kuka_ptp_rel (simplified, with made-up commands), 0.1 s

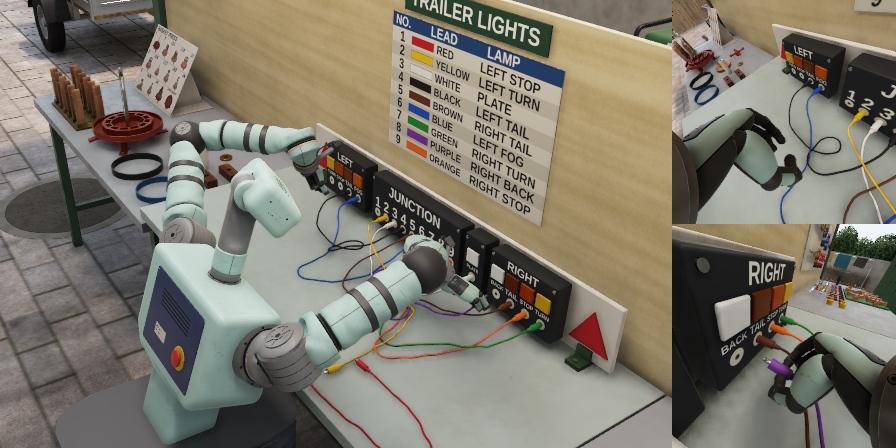R joints 129 36 -116 81 -137 102 -41, 697 -140 851, 57 0 -82, 4 -100 3, 1, tips 15 29 89, 16 47 91, 6 38 52. L joints 151 91 -112 115 -126 110 -77, 547 313 992, 33 -30 -90, -17 -95 26, 10, tips 14 -23 91, 15 -56 91, 5 -36 62. Torso joints 99. Base. Camera -381 -1189 1918, 47 73 -50, 84 -54 0

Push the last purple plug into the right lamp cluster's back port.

R: PTP_REL {A1 -0.69, A2 -0.94, A3 0.01, A4 -2.42, A5 0.28, A6 -0.18, A7 -0.48}
R: GRIP(0.0)
L: GRIP(10.4)
